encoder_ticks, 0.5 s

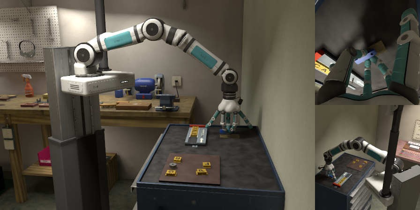R joints -29 66 62 0 52 87, 661 328 33, 0 0 -100, 52 -86 0, 12, tips 0 -14 146, 103 -34 137, 8 12 145, -8 12 145, -99 -32 141. Torso joints 888. Camera 1315 -916 475, -64 73 -22, 75 66 -3
1723,2797,2753,2048,2642,3042,12,0,-14,146,103,-34,137,8,12,145,-8,12,145,-99,-32,141,888

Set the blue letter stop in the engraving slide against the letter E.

1760,2657,2977,2048,2558,3012,0,0,2,137,92,-30,144,2,0,139,-1,0,138,-100,-33,139,888
